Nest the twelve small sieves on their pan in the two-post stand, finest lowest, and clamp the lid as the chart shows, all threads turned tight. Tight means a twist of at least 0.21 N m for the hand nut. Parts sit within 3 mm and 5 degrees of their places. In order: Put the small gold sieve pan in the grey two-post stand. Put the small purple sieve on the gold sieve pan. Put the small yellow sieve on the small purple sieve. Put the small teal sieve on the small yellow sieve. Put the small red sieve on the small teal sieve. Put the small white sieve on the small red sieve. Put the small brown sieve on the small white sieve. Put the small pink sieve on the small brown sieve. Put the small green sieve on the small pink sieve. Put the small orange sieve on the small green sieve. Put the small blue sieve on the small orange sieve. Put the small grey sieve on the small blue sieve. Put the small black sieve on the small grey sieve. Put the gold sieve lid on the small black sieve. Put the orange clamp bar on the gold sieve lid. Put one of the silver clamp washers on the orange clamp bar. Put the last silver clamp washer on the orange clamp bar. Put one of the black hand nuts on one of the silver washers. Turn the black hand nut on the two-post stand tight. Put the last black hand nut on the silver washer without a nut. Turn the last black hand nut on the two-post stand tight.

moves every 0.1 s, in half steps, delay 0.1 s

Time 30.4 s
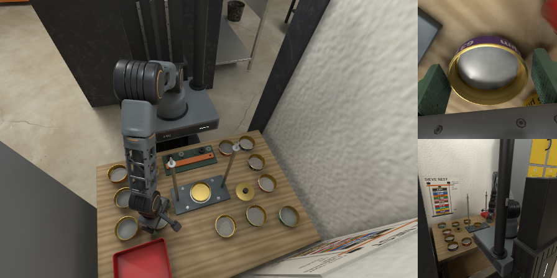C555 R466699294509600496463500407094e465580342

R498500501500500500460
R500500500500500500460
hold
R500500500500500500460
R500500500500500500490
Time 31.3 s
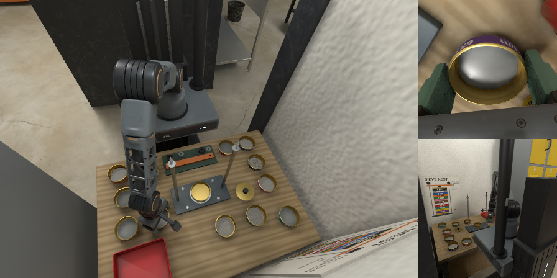C555 R466699294509600496463500407080e465579343

R499436498
R499428498
R500432500
R500458500
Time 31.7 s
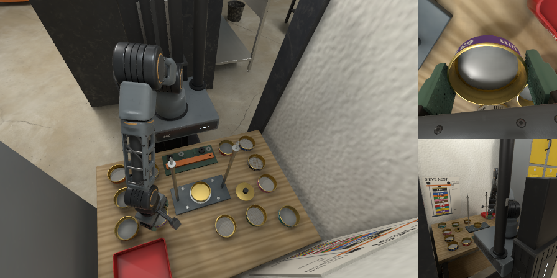C555 R466687294509599496463499407080e465572349

R500484500
hold
hold
R499500526500508500500
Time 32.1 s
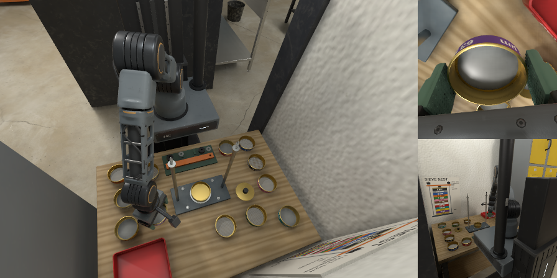C555 R466681294509600496463500407080e465569352

R497502555499516498500
R496500582499522498500
R499500596499528498500
R514502600499532498500
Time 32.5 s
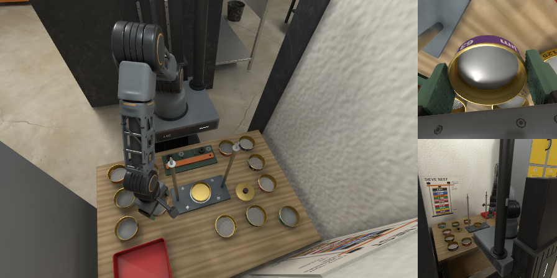C555 R465681303510599495454500411080e465565357

R529502594499534498500
R551502579499534498500
R571504563499534498500
R589504544502534499500
